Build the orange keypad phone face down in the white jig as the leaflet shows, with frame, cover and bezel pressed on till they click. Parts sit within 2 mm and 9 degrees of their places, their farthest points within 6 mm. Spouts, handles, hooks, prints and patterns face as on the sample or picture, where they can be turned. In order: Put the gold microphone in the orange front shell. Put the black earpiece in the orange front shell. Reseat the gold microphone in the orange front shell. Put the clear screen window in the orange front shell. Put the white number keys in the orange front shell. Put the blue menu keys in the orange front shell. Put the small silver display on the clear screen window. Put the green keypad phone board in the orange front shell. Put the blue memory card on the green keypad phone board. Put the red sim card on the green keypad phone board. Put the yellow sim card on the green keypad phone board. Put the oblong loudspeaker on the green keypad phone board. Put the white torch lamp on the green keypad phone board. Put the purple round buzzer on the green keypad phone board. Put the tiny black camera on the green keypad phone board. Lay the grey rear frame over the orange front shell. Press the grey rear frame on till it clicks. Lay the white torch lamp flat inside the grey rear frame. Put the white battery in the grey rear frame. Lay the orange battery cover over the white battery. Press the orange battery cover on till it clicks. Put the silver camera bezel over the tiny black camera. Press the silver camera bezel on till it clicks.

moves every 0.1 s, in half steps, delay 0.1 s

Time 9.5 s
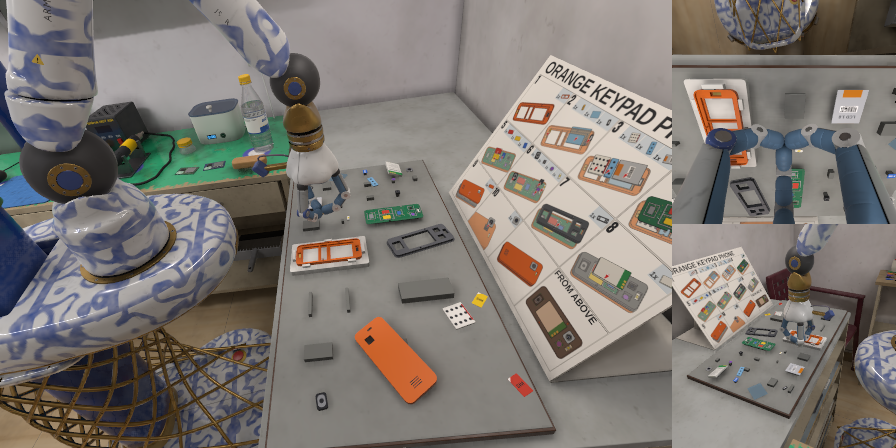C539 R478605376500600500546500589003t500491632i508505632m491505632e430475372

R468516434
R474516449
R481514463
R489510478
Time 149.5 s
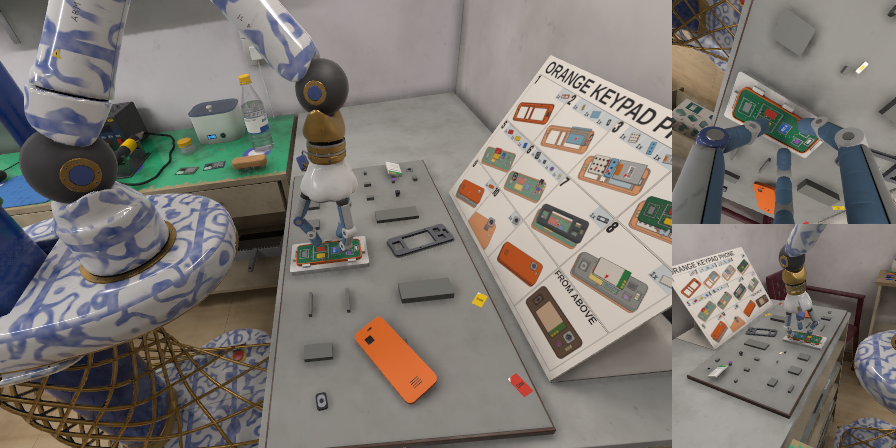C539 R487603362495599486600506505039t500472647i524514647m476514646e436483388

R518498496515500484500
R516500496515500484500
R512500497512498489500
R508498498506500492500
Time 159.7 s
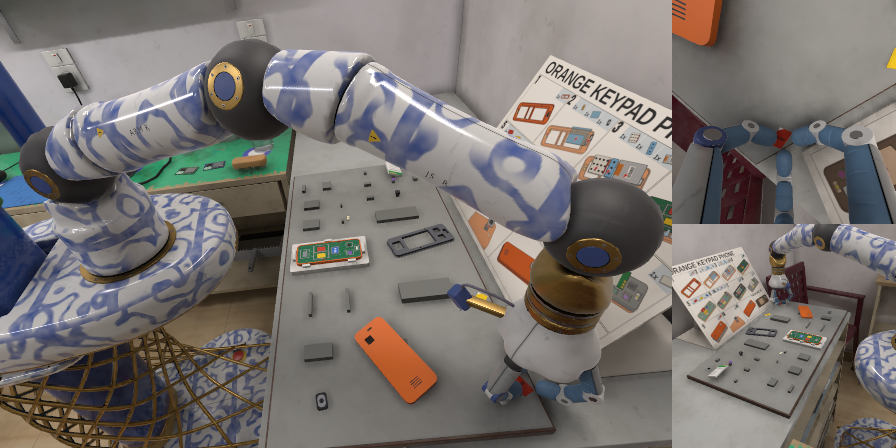C539 R544615299499600498589501545020t500483632i515509632m484510633e477530339

hold
R498498500
Rm503498499
R500496500
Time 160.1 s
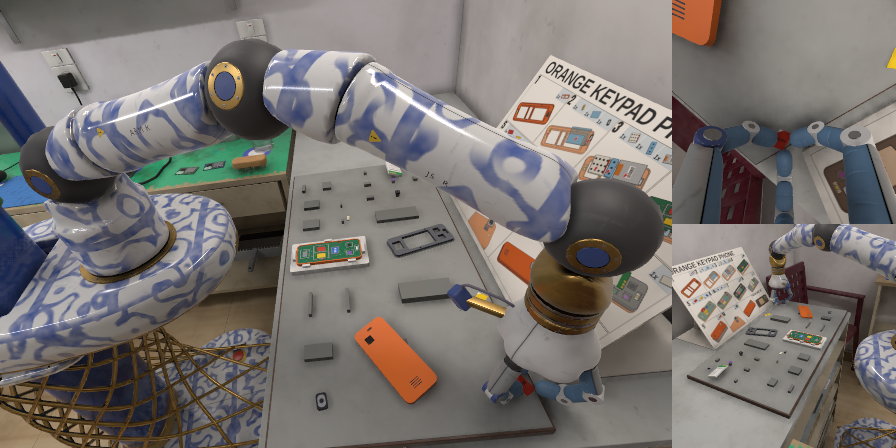C539 R544615299499600498589501545018t500483631i514508631m484510633e477529339

R500494500
R498492500t500501500
R500490500i499499500m502499499
R500490500t500501501i500500501m500500501
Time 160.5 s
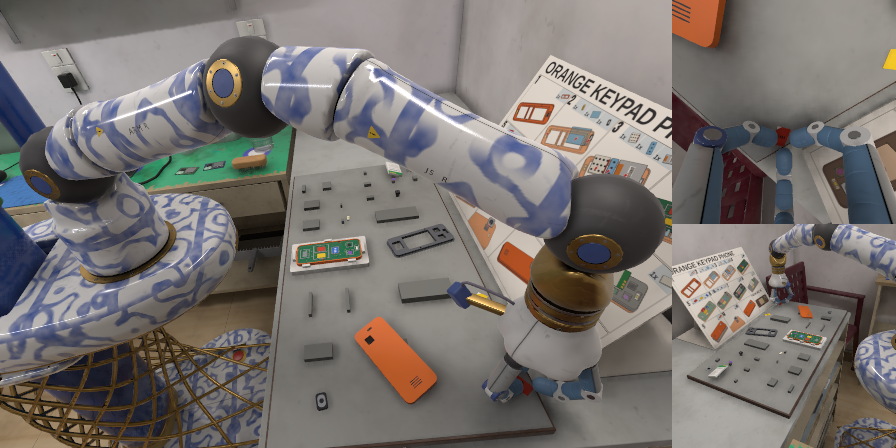C539 R544613299499600498589501545015t500484631i513508631m487508631e476529339

R500494500i499500500m501499500
Rt500501500i499499499m502499499
Ri499500500m500499500
Rt500500501i501500501m499500501
hold
Ri501500501m499501501
hold
Rt500495500i504503501m495503501
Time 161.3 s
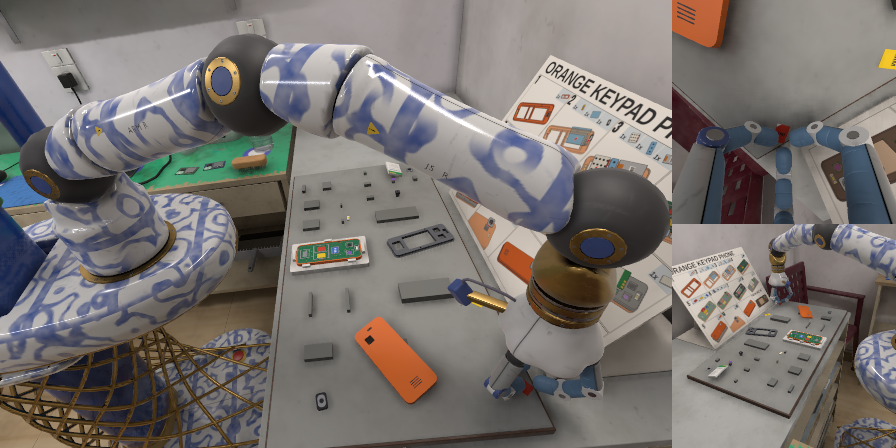C539 R544613299499600498589501545015t500484633i514508632m487507632e476528339

Rt500494500i505503500m494503500
hold
hold
Rm499501500
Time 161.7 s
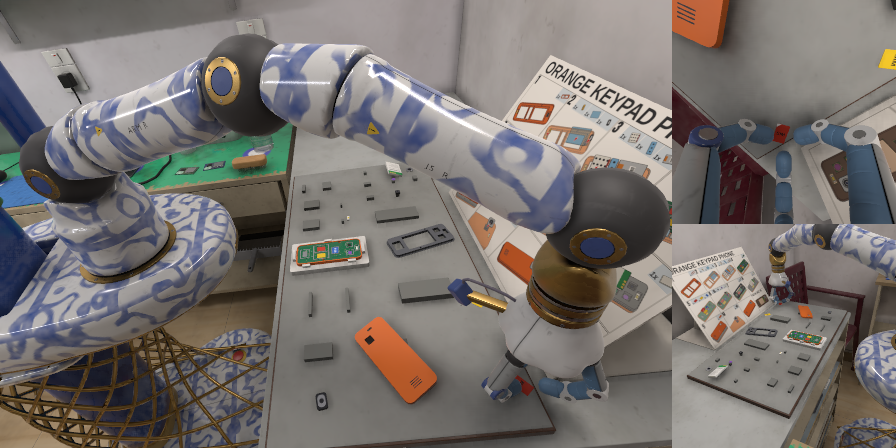C539 R544613299499600498589501545027t500478633i518511632m481511632e476528339

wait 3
R500498500t500502499i499499499m501499499
R500494500t500506497i494496496m506496496
R500492500500498500500t500502499i498499499m502499499
R500492500500496500500t500505498i493496497m507496497
R500496500500494500500t500498502i502501503m498501503
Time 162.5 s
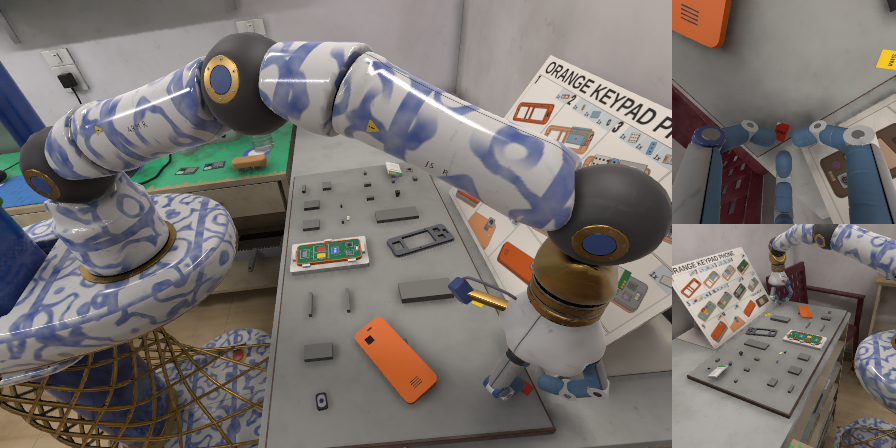C539 R544612299499600498589501546019t500482631i515508630m485509630e476528339

R500502500500492500500m498501502
R498508500500482500500
R499510502500474500500
R499508502500476500500i501501500
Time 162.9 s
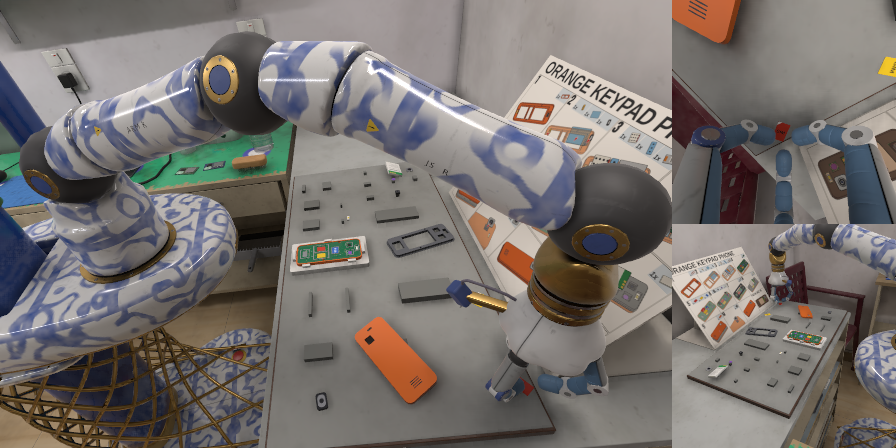C539 R544612299499600498585502553022t500481633i516509633m484509632e476528339

R500508500500484500500
hold
hold
R500500500500500500500
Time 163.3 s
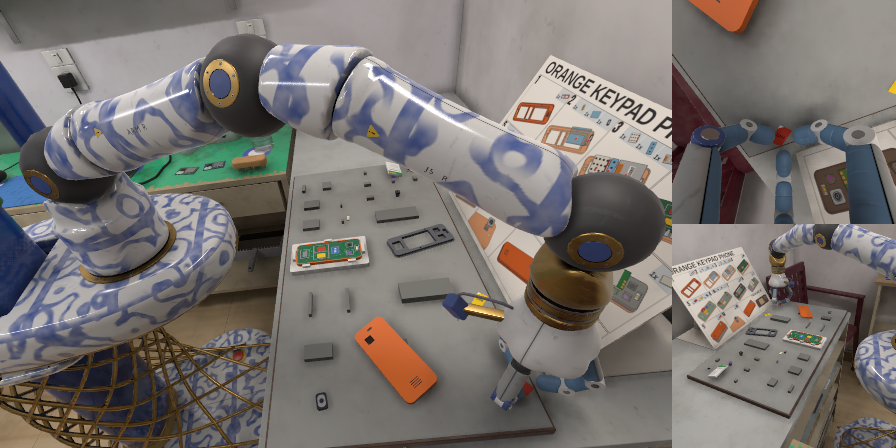C539 R544614299499600498577502563023t500480633i517510633m483509632e476528339

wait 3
R498502500
R500504500
R500504500
R500504500
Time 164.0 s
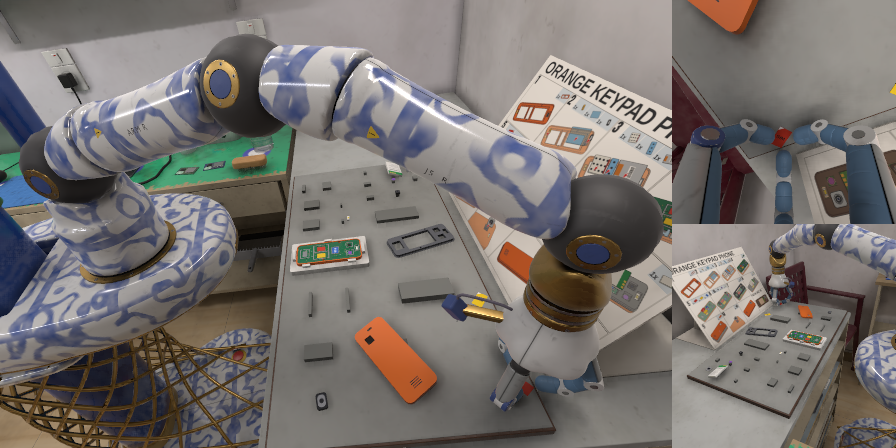C539 R544615299499600498578502563023t500480633i517510633m483509632e476529339

R500502500
hold
hold
R500502500t500502500i498499500m501500500
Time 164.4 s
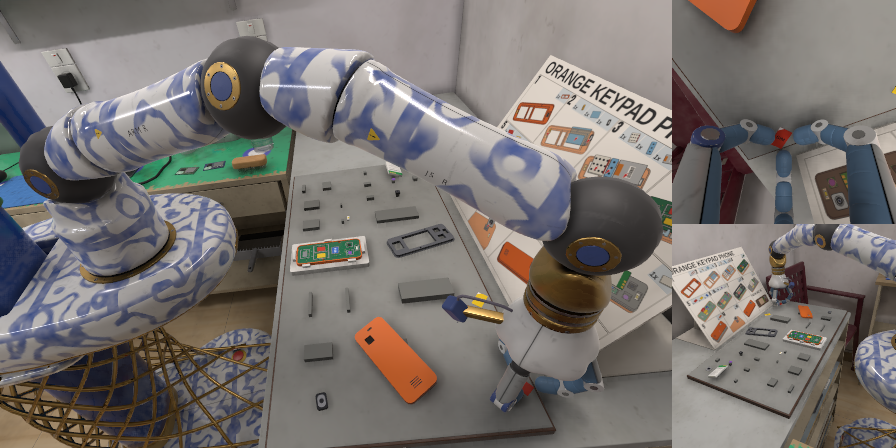C539 R544615299499600498578502563023t500480633i517510633m483509632e476529339

Rt500502499i498499499m502499499
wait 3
Rt500501500i499499500
Rm501499500
Ri498499500
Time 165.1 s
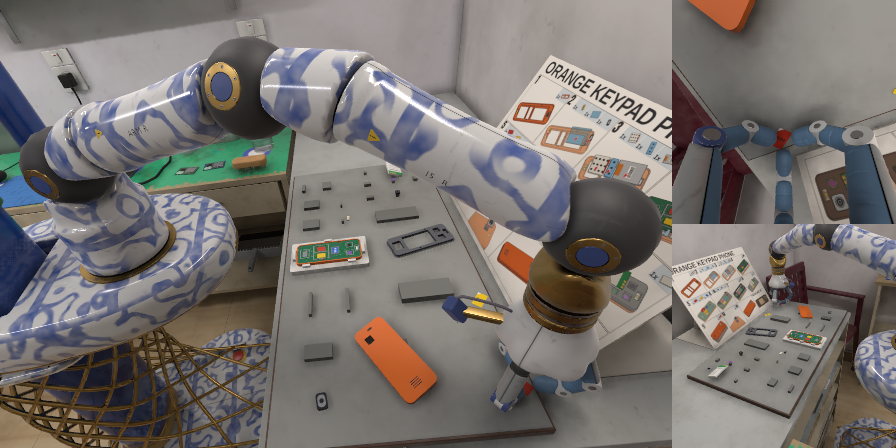C539 R544615299499600498578502563019t500483632i515509632m485508631e476529339

Rt500501500m502499500
Ri498499499
Rt500502500m502499499
hold
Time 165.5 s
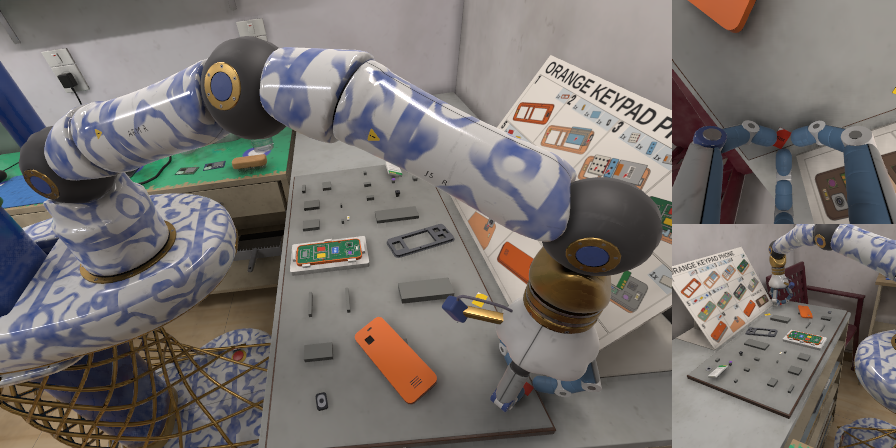C539 R544615299499600498578502563018t500483632i515509632m485508632e476529339

hold
R500500500
hold
R500498500
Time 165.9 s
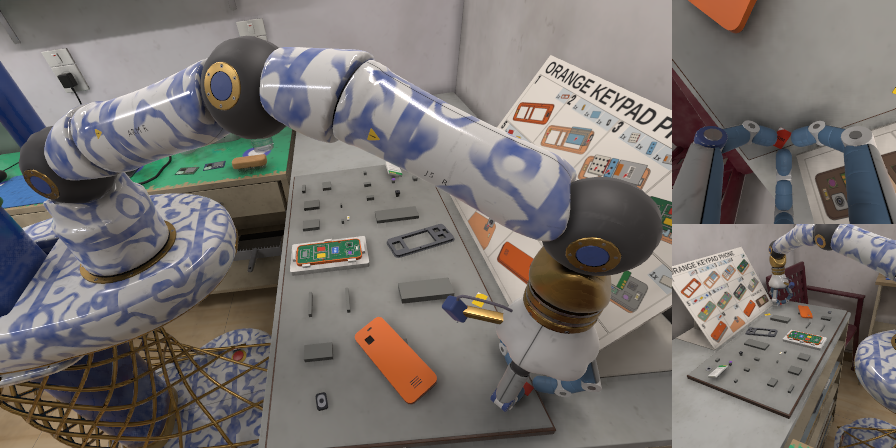C539 R544615299499600498578502563018t500483632i515509632m485508632e476529339

R500496500
R500492500
R500490500
R500490500
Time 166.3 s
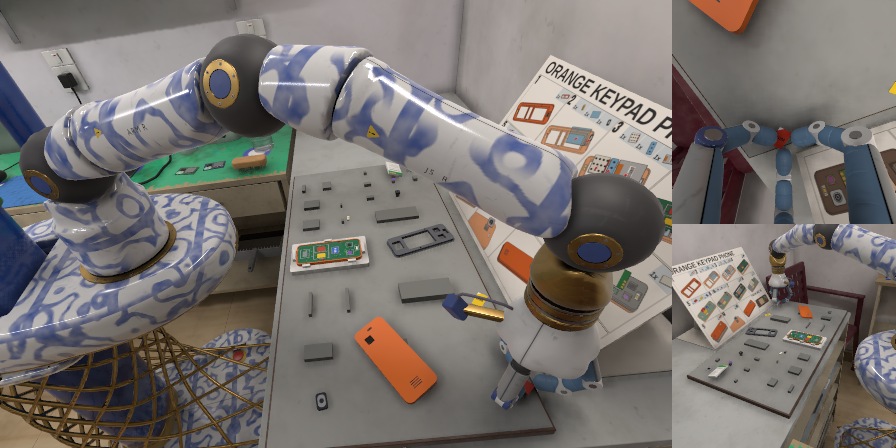C539 R544613299499600498578502563018t500483633i515509632m485508632e476528339

Rt500502499
hold
hold
R500494500
R500490500
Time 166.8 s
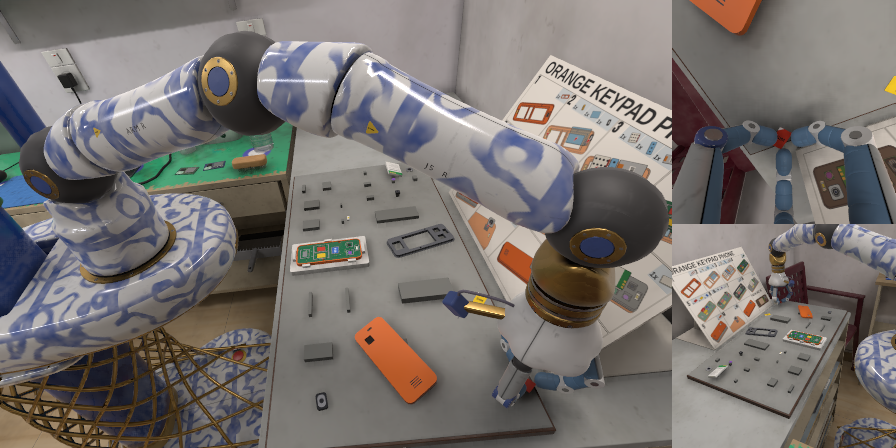C539 R544613299499600498578502563018t500483633i515509632m485508632e476528339

R498488500
R497486503
R495480505500504500500
R490476511500510500500
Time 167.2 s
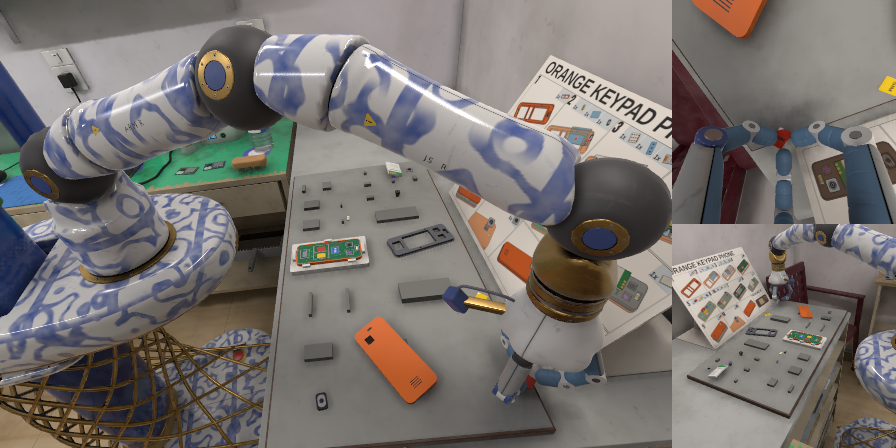C539 R544610300499600498578502563018t500483633i515509632m485508632e475525339

R480478521500520502500
R470478532500530502500
R457482543500542500500
R445486554500554500500
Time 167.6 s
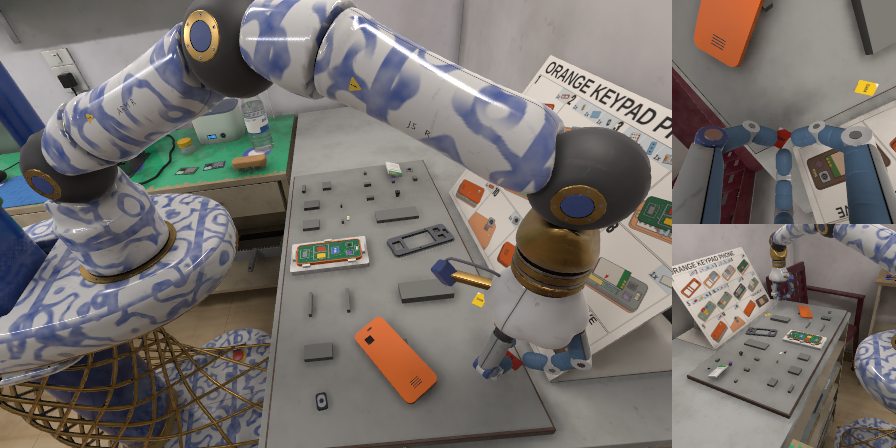C539 R540606304499600498586502551018t500483633i515509632m485508632e473517344

R435492564500564502500e470438573
R428498570500572502500
R427500573500574502500
R425500573500574502500
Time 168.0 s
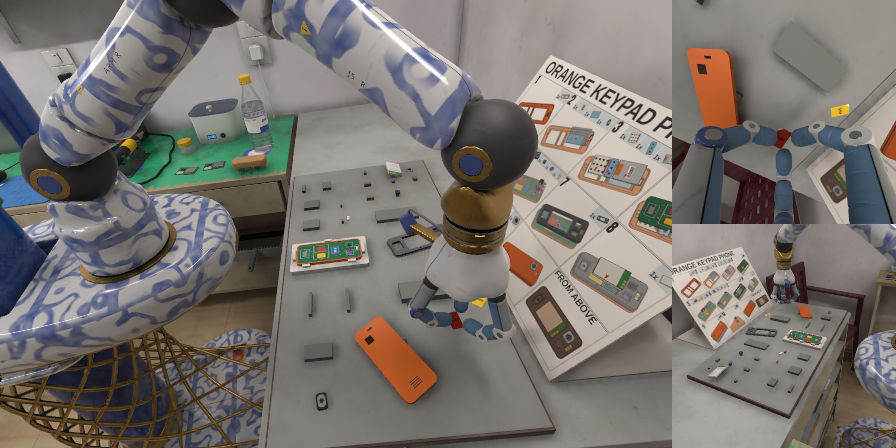C539 R524603319500600498600500498018t500483633i515509632m485508632e464500363

R425500573500574502500
R425500573500574502500e457466570
R427502573500574502500t500502498i499498500
R427504573500574502500
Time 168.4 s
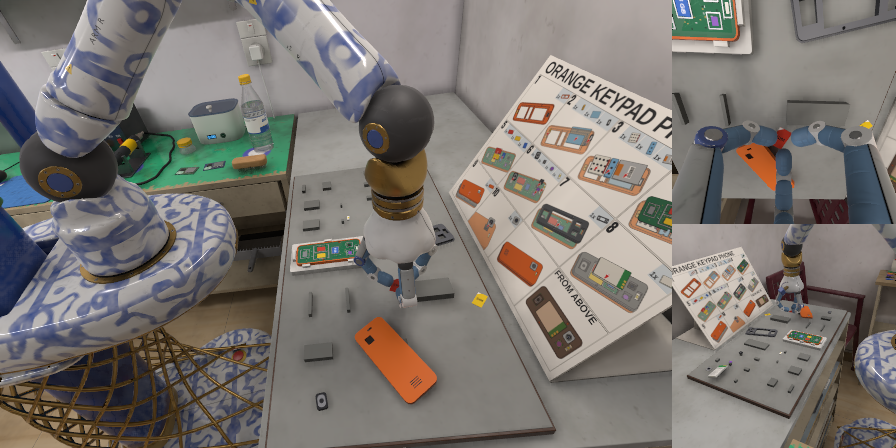C539 R507603335501600498583498445018t500483633i515509632m485508632e453491378

R425506573501576504500
R425510573501574504500
R431514565500568502500
R441514557500560502500e459496546
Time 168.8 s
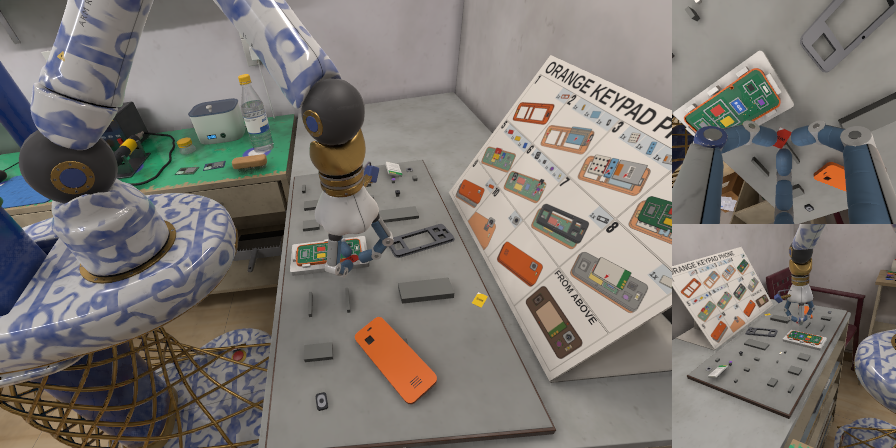C539 R491605351500600498541498409018t500483632i515509633m486508632e442486389

R453514546500548502500e469502542
R463514535500536502500
R474512522500524502500
R487510513500514500500
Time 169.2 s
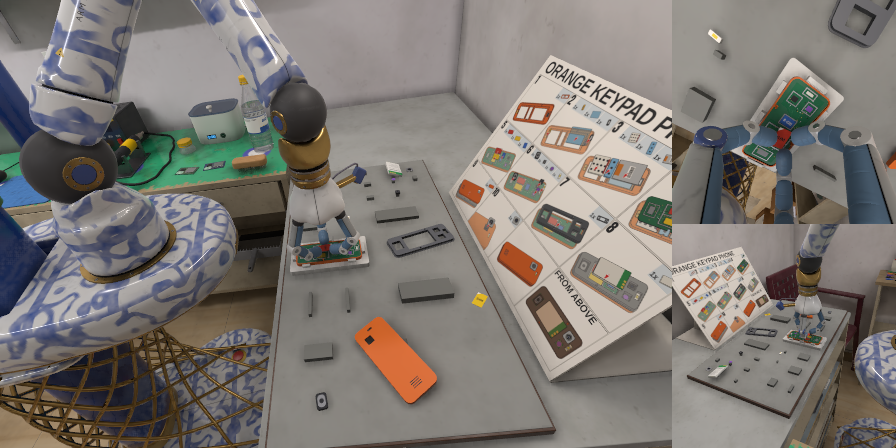C539 R481608360500600498508498400018t500483632i515509633m486508632e436486395

R494506508
hold
hold
hold
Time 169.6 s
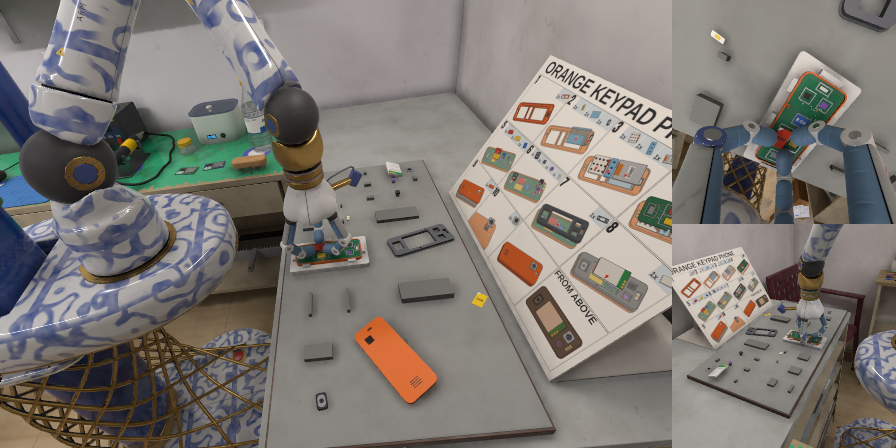C539 R480609361500600498504498400018t500483632i515509633m486508632e436486396

R502500500500502500500
R502500500500504500500
R500502500
R500502500
Ri498498498
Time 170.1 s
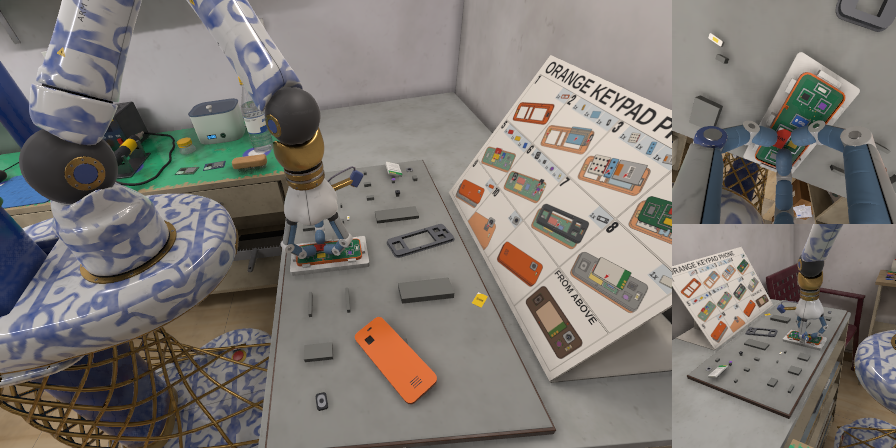C539 R480609361500600498502498400018t500483632i515509633m486508632e436487396

hold
hold
R500500500500498500500
R500500498500496500500
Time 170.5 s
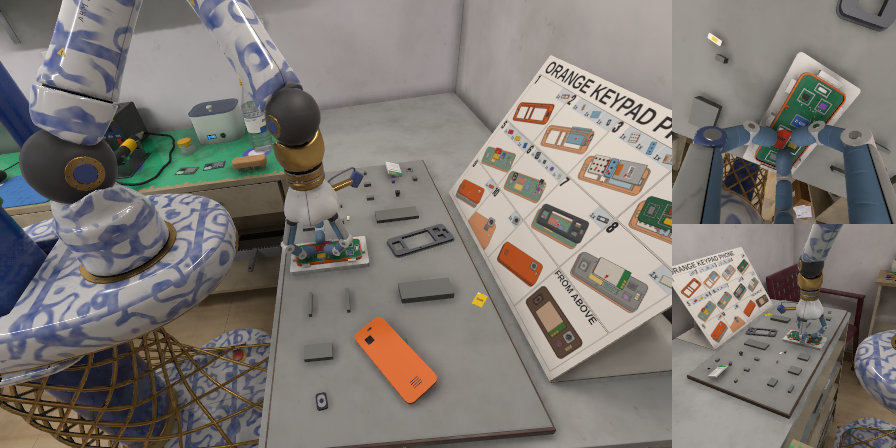C539 R480609361500600498502498400018t500483632i515509632m486508632e436487396

hold
R500500500
hold
hold
Rt500501500i499499499
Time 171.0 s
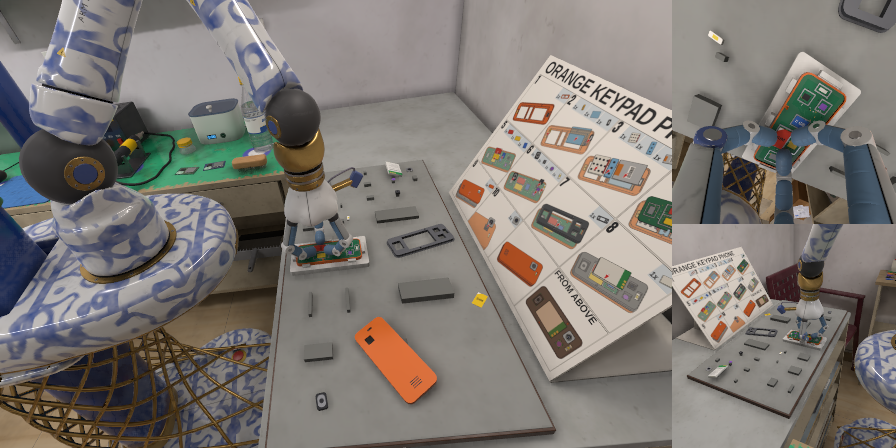C539 R480609361500600498504498400018t500483632i515509632m486508632e436487396

Rm501500500
Rt500499500i501500500m499500500
Rt500498500i501501500m499501500
Ri502501500m498501500
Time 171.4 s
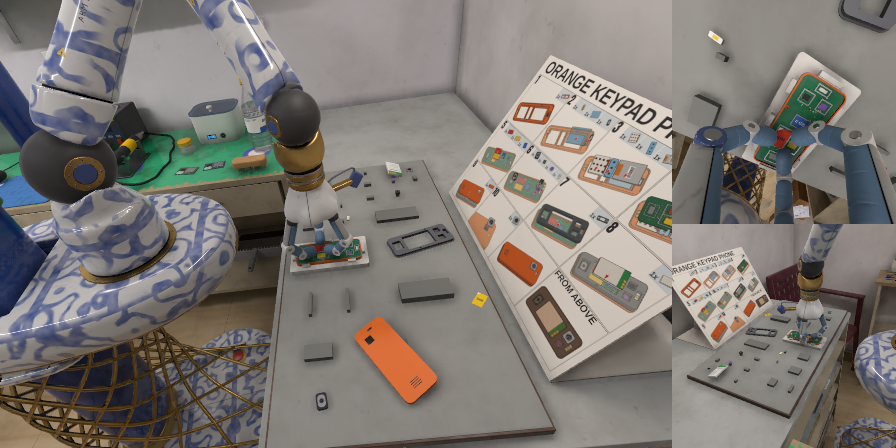C539 R480609361500600498504498400019t500482632i515509632m485508632e436487396

hold
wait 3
R500496500
R500494500
R500494500
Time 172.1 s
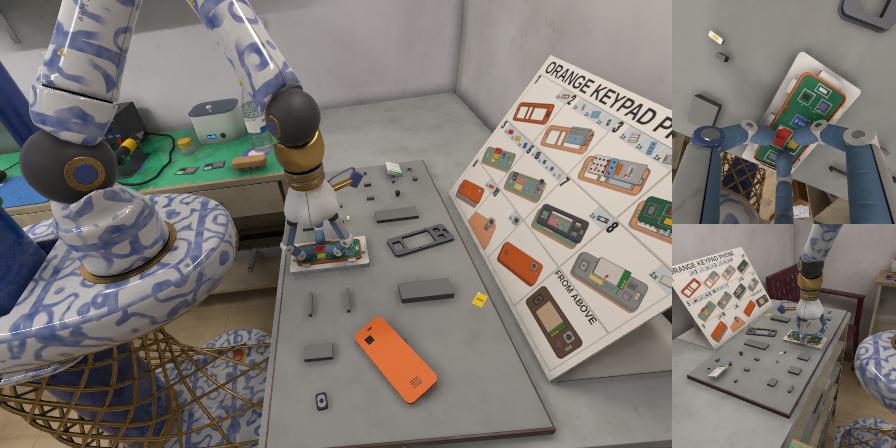C539 R480609361500600498504498400022t500481632i517510632m484509632e436486396

R500492500
hold
R500496500
hold
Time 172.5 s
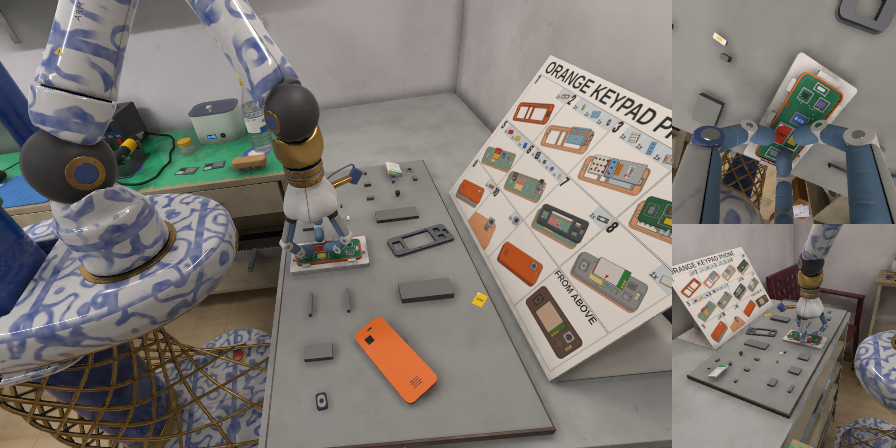C539 R480608361500600498504498400022t500481632i517510632m484509632e435486396

hold
hold
R505498497498498500500
R515494492498494500500
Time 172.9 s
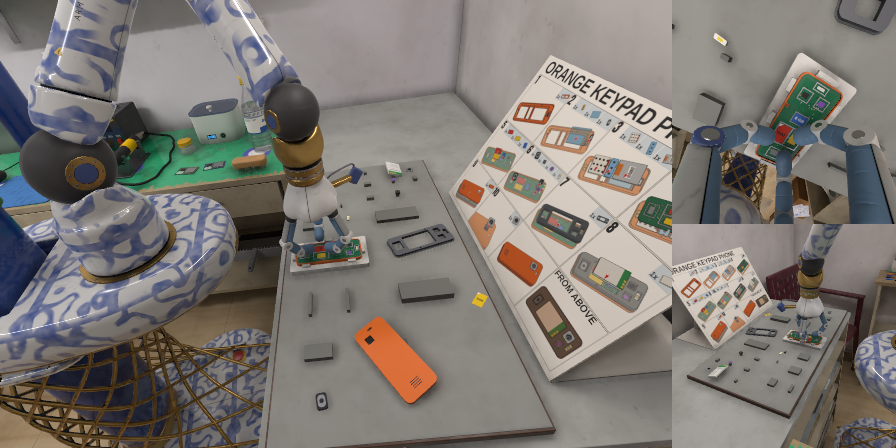C539 R481607361500600498505498400022t500481632i517510632m484509632e435486396

R527492485500488500500
R540490478502484500500
R557486470500478500500
R571484463500472500500
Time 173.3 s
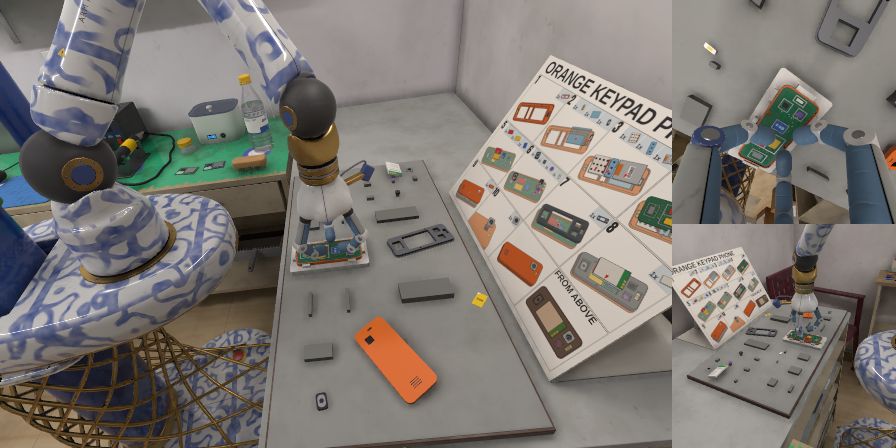C539 R490605356500600498517498401022t500481632i517510632m484509632e441488394

R585488458500468500500
R593496452500464498500
R597508451501462498500
R599516450501462498500
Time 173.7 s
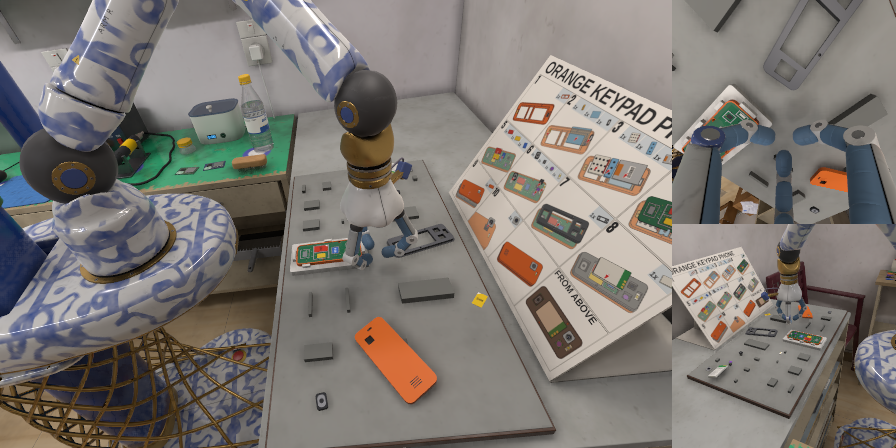C539 R509604346499600498542498409022t500481632i517510632m484509632e455496386

R599522448500462498500
R597524451500462498500
R590524454501466498500
R579520459501470498500e547562454
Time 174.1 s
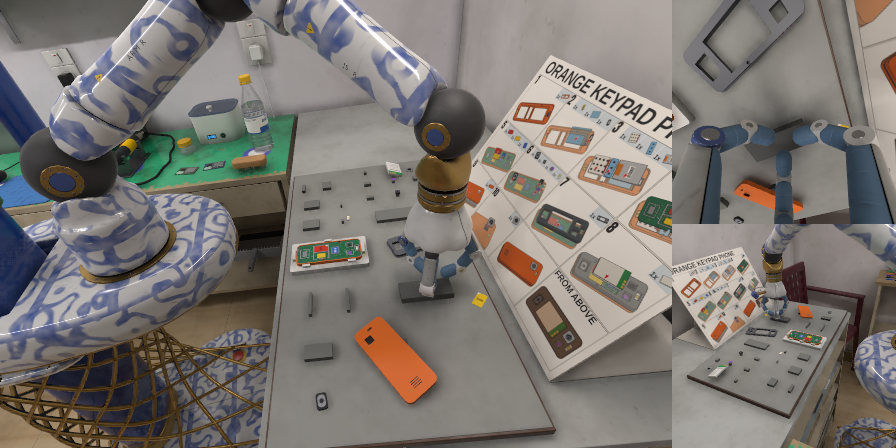C539 R530610336498600498566500425022t500481632i517510632m484509632e469510375

R563516469501476498500
R548514477500482498500
R531512484499488496500
R519508492499492496500
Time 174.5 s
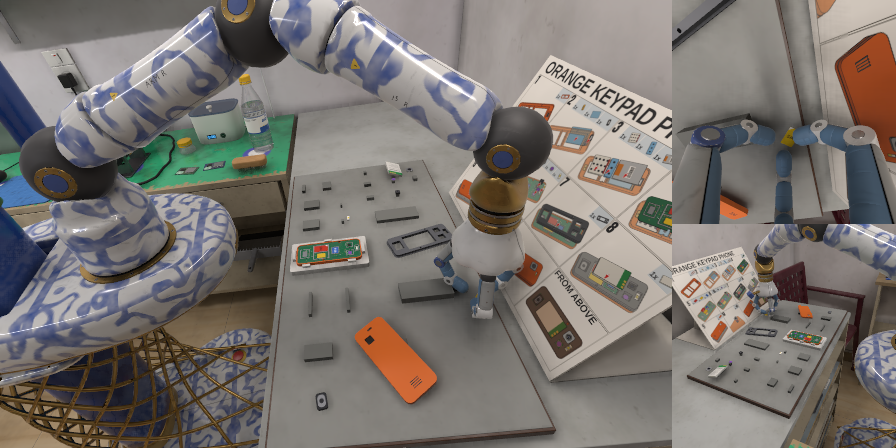C539 R541613330499600498576500435022t500481632i517510632m484509632e475520368

R507504496
R504502499
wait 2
R500500500
R500502500500498500500
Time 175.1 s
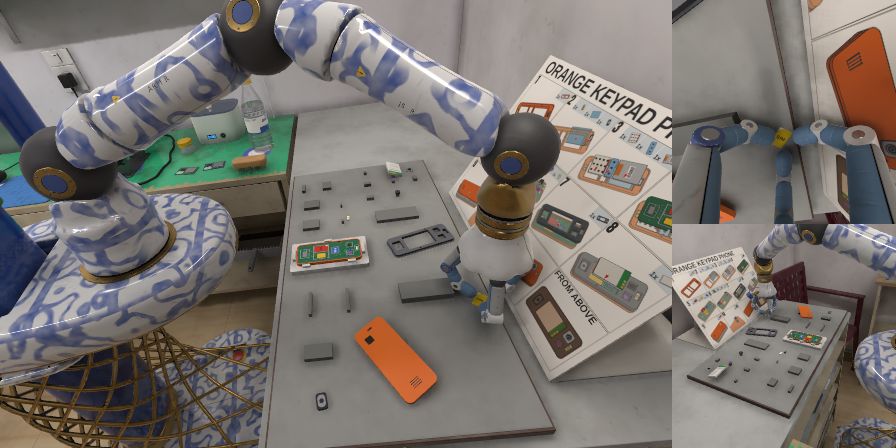C539 R542614329500600498577499437022t500481632i517510632m484509632e476521367

R500504500
R500504498
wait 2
R500502500t500501500i499499500m501500500
Rm501499500
hold
Rt500501500
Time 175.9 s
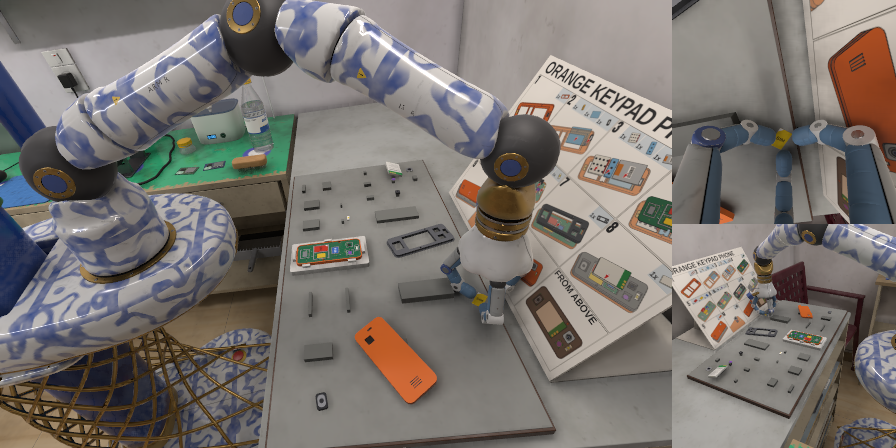C539 R542614329499600498578499437019t500482632i515509632m485509632e476521367

Ri499500500
hold
hold
Rt500502499i499499499m502499499
Ri498499499
hold
Rt500501500
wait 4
R500500500
hold
R500498500
R500496500
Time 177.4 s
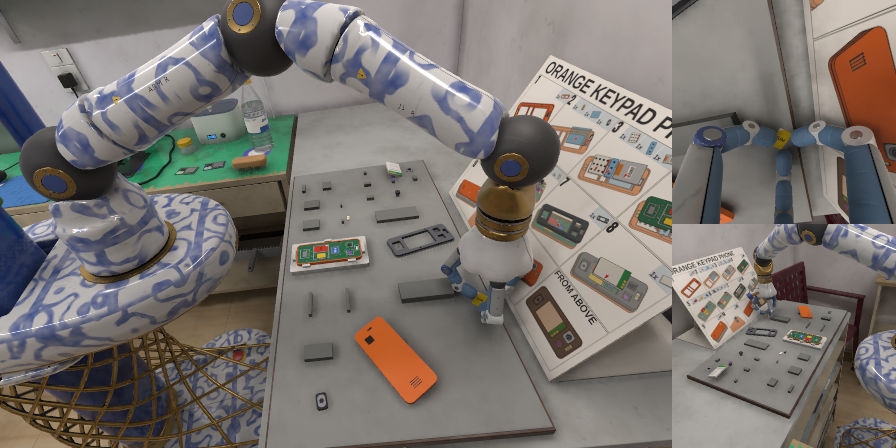C539 R542614329499600498578499437018t500483632i515509632m485508632e476521367

R500494500
R500494500
R500492500
R500490500
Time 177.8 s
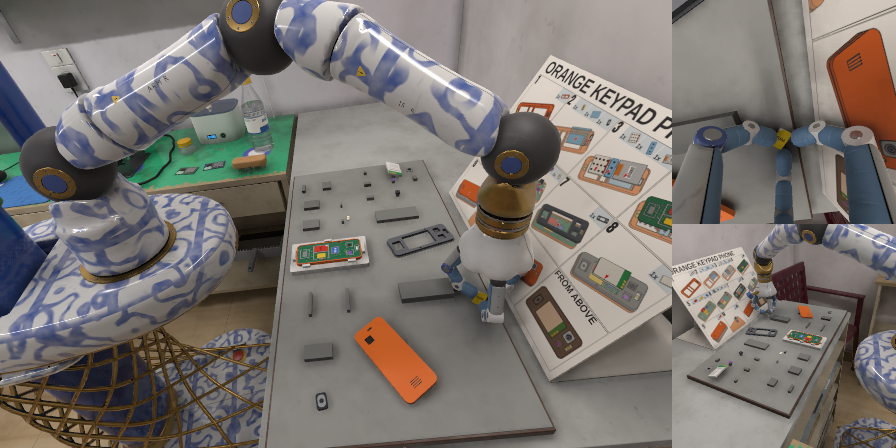C539 R542613329499600498578499437018t500483632i515509632m485508632e476520367

R500492500
hold
hold
hold
R500496500
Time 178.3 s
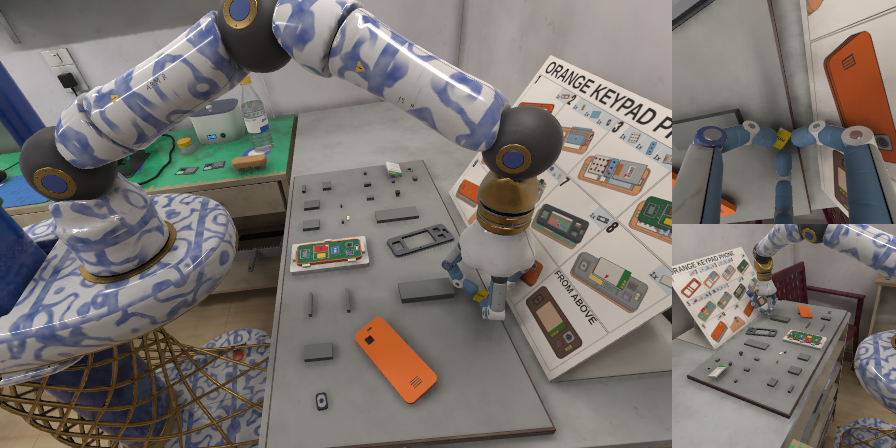C539 R542612329499600498578499437018t500483632i515509632m485508632e475520367

R500492500
R498488500
R496484501500502500500
R492480502
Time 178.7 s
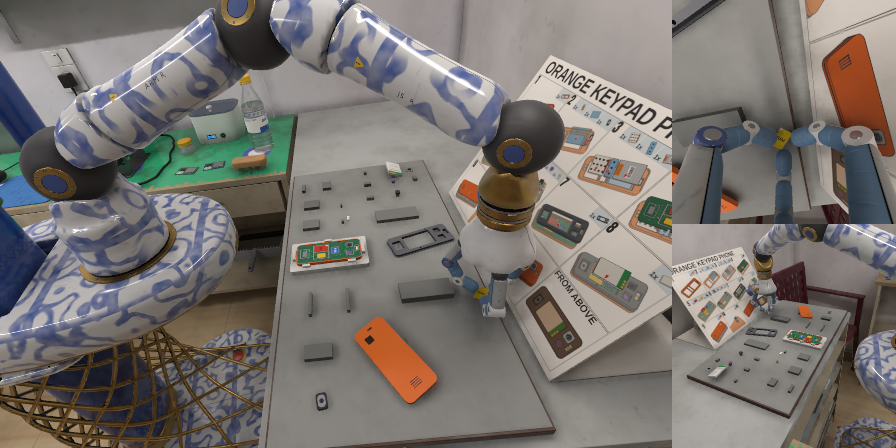C539 R542610330499600498577499437018t500483632i515509632m485508632e475518367

R487478505500504500500
R474478512500510500500
R461478517500516500500
R442482526500522500500
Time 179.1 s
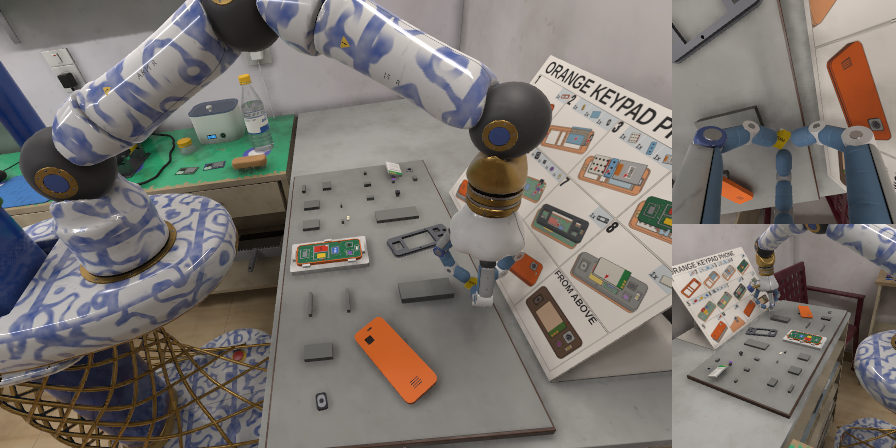C539 R536605332500600498573498431018t500483632i515509632m485508632e471511371

R430488533500528502500
R416492538500532502500e453450552
R405498543500536502500
R401502544500538502500
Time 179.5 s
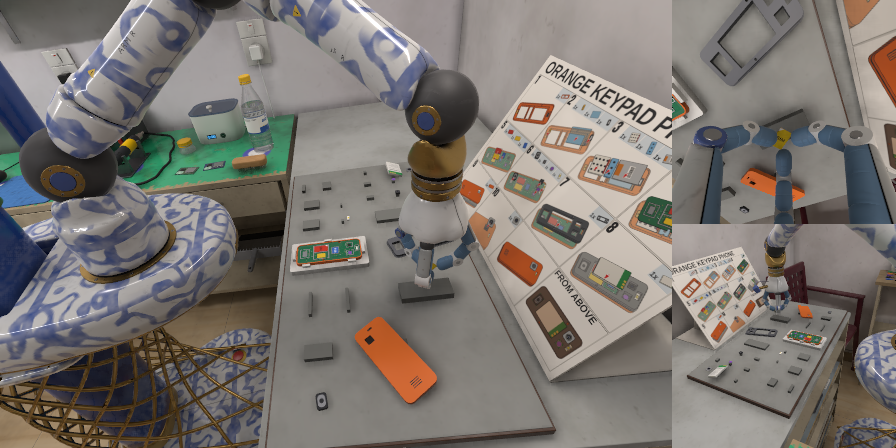C539 R519603340501600498554498416018t500483632i515509632m485508632e460499381

R401504544500540502500
R401508544499540502500
R403512543499538502500e443468538
R411514539500534502500e450476532
